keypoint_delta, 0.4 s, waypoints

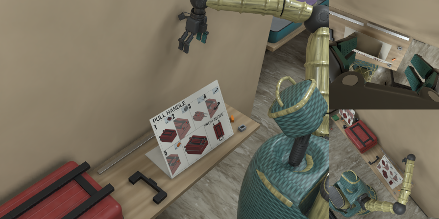R 133 967 1458, -9 100 2, 68 5 73, 112. Camera 1412, 1 68 73, 100 -1 0

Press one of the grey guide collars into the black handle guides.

R558593532508483498407501469
